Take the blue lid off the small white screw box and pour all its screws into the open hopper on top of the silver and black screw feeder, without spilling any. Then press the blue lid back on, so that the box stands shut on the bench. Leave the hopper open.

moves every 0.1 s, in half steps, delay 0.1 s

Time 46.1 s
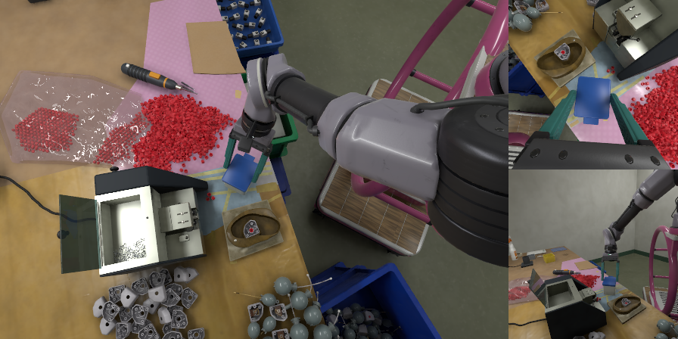C574 R498672299480588457410501543065e554553266

R507470510499500502500
R513472527
R518482540496500502500
R516488539
R513494529
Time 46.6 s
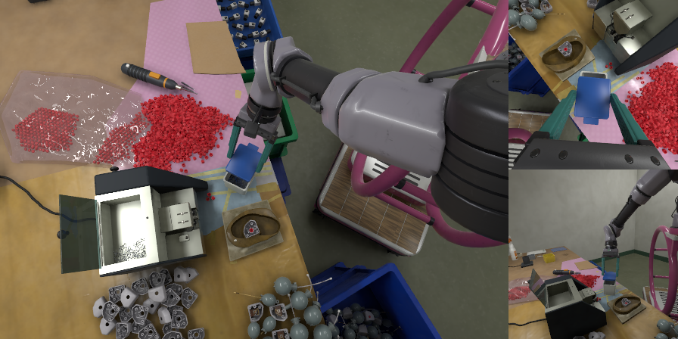C574 R501667306479587456410500544065e552548271

R510496517
R506496509
R503496502
hold
hold
R497496525
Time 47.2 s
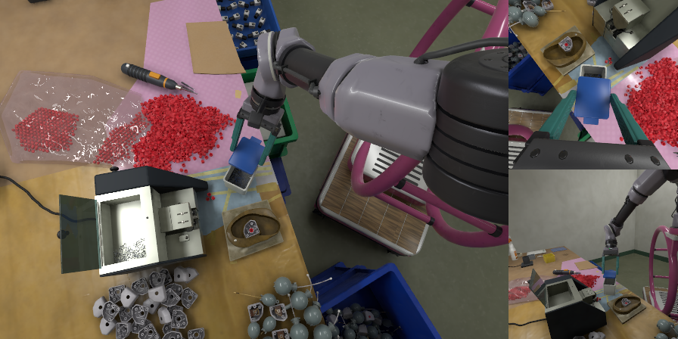C574 R502667309479587456410500544065e551547273

R491494550500498500500e477508532
R488492568503498500500
R488496568
R491514557503498500500
R495536541
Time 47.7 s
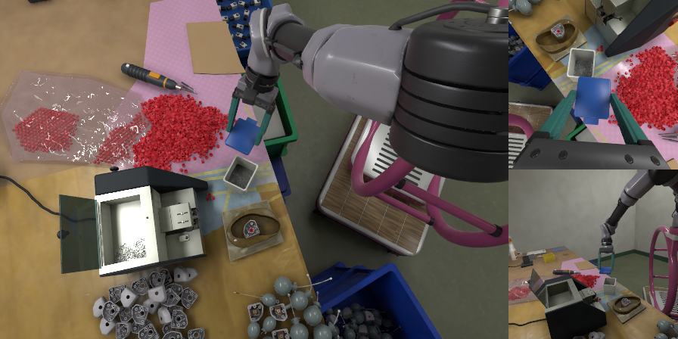C574 R499668324480588457409500542065e544550283

R498556520
R499564509
R502558501
R502544501
R504532501e495534496
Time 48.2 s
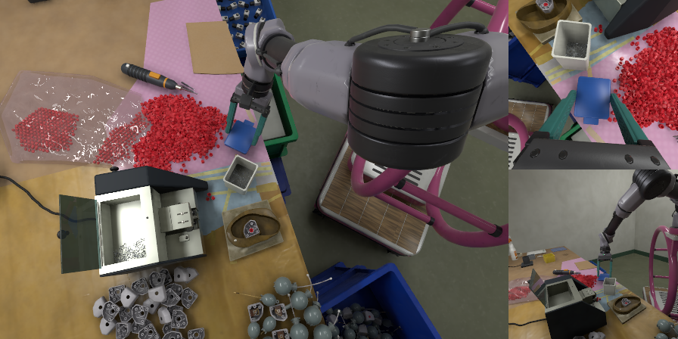C574 R498683326480588457409500542065e539562287

R503522500500500500515
R503510500
hold
R502498501
R502498501
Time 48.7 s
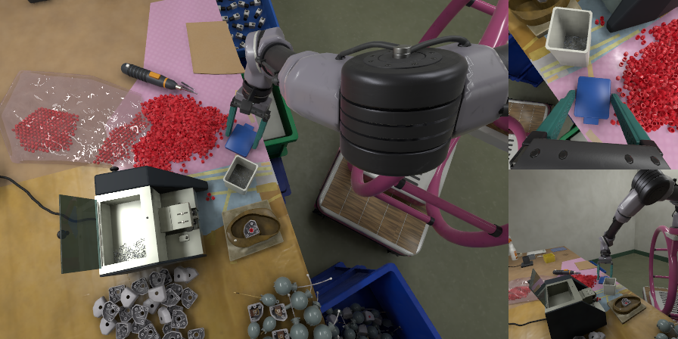C574 R498687326480588457409500542080e539565287

hold
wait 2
R502472501
R503444500
R503420490495500504500
R506414475487500508500
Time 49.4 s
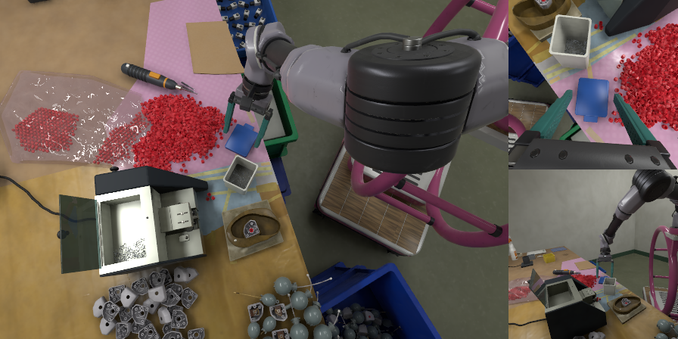C574 R498679326480588457409500542080e541557286

R508434459477500511500
R511462444468500514500e496468529
R513484438464500516500
R515492439465500517500
R511494451471500513500
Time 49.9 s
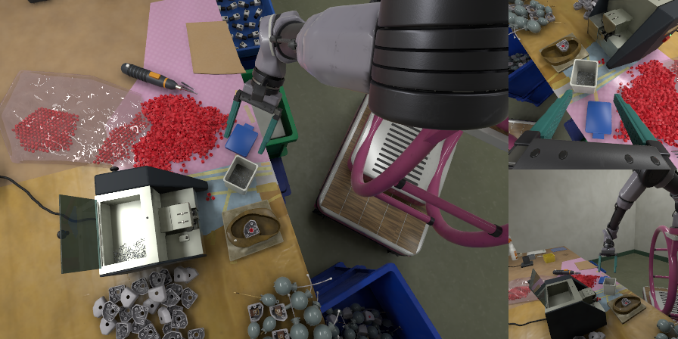C574 R501668313471572438409500542080e540548294

R507496463477500511500
R506496477485500507500
R505496489492500504500
R504496495
hold
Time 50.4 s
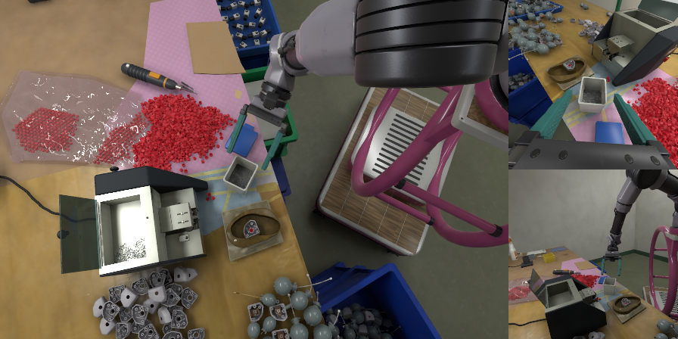C574 R502667306466560428410500543080e538549299

hold
hold
R499514494493500503500
R496532485486500505500
R494546481485500507500
R492550480487500508500
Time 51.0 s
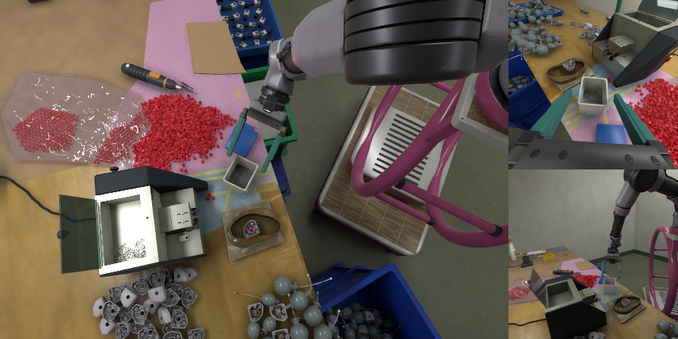C574 R501672304465555424409500542080e535556303

R495544484
R498534489
R500518493
hold
hold
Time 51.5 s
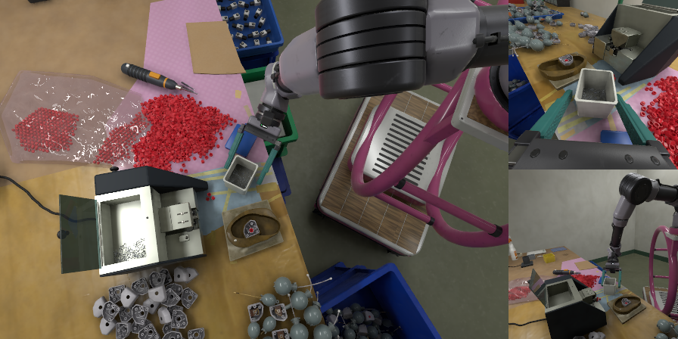C574 R499682300463550422410500543080e533564305

R502496501500500500460
R502496501500500500460
R502496501500500500460
R503498500
hold
R503498500500500500460
R502498501500500500490
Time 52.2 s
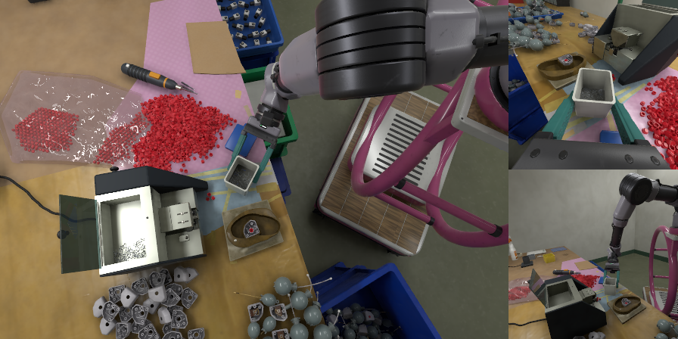C574 R499682300463550422410500543060e533564304

R502498501500500500490
R502498501500500500490
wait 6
R503474500
R503446500e510456490
R494416498502500501500e518430478
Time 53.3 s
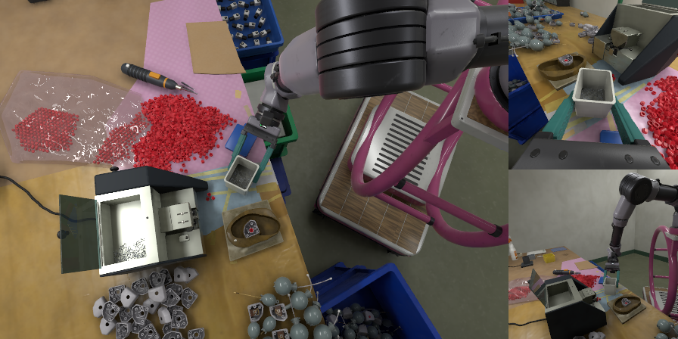C574 R500678300463550422410500543059e534559303

R487402493506500502500
R475396490512500504500
R465400484518500506500
R454406482523500506500
R446410478527502507500
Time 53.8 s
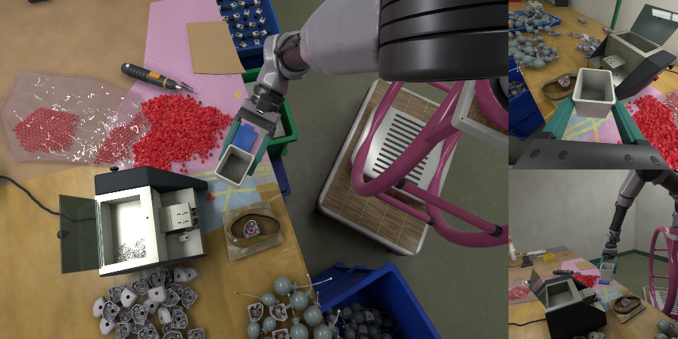C574 R493654298462558428410493542060e545536291

R439422475531502508500e565452416
R434436475535502510500e562474414
R432452475537500510500
R433464476537500510500
R436478476537500510500
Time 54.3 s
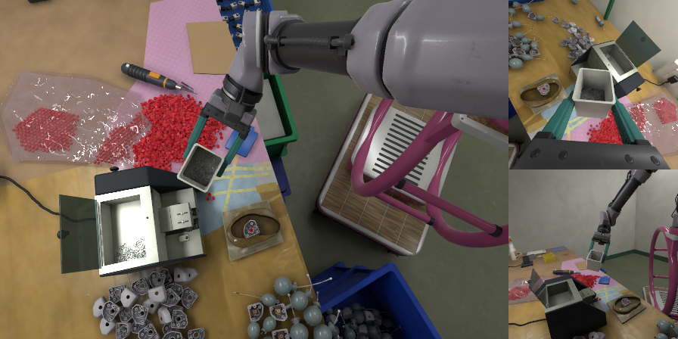C574 R476637291456574449411474538060e561529271

R436486479536502511500
R435490477536502511500
R438492477537500510500
R450492481531500508500
R462494487523500506500
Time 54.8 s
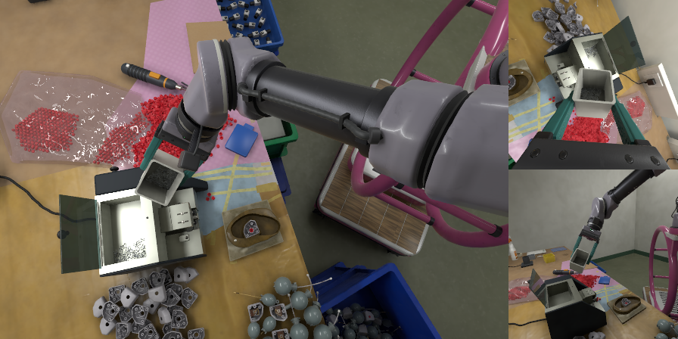C574 R459634285449583475414455526060e568539257

R477496494514500505500
R490498497508500503500
R498498499
hold
hold
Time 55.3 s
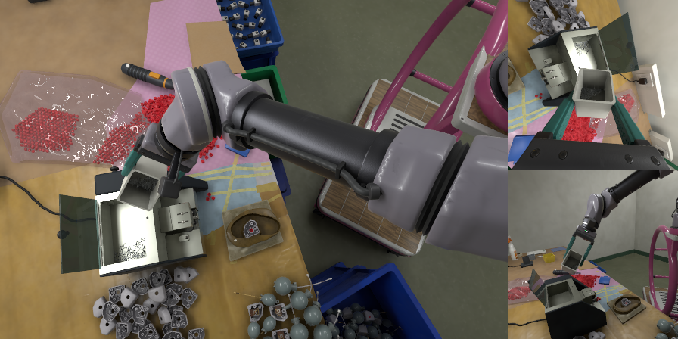C574 R454634284447583483416451522060e568542255

hold
hold
hold
R503496502
hold
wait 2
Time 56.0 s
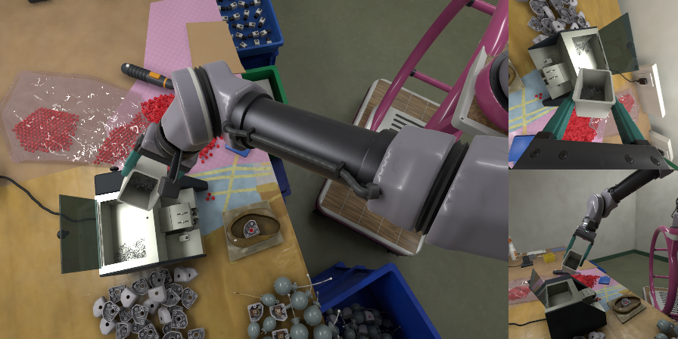C574 R454634284447583483416451522059e568542255

R481498496508500503500e498526489
R458502489518500506500
R444506482527500507500
R441504482531502508500
R457504484533502509500
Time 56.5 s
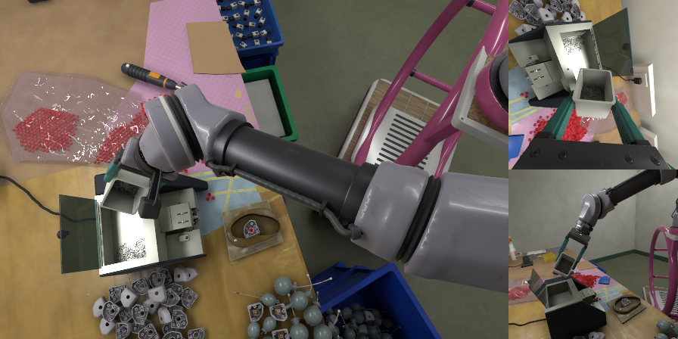C574 R444635280444583497418445513060e567554251

R477502488535500510500
R491502489536500509500
R497502490536500509500
R499502487536500509500
R501502488536500509500
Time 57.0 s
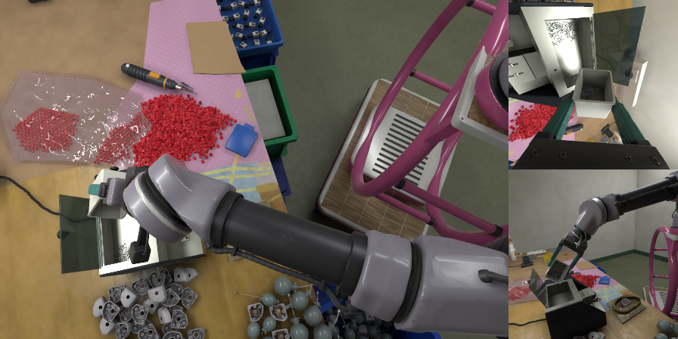C574 R440637277438575523422437494060e573572243

R502502487535500510500
R504500488535500510500
R505496486536500509500
R505492486534500507500
R505488489531500508500
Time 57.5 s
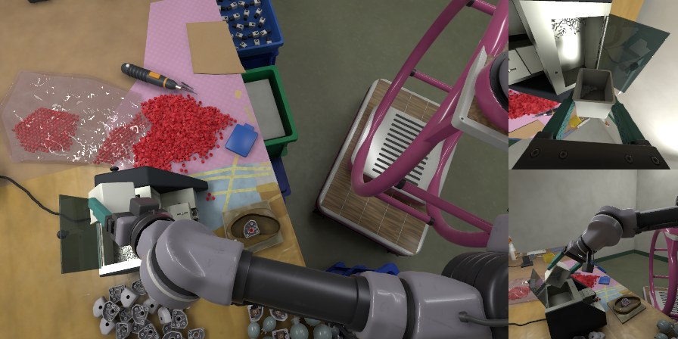C574 R440638273433559545427437474060e580593239

R505490489527500507500
R505490489523500506500
R504492491521500505500
R504492491523500506500
R506494492523500506500
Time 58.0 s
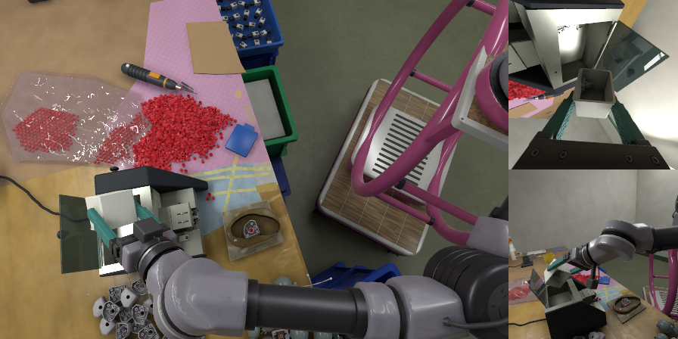C574 R441636270430544556431440460060e583606241

R504494491521500505500e505526506
R504494491521500505500e502514504
R505494489524500505500e502512504
R505496489524500505500e501516506
R504496491521500505500e500516507
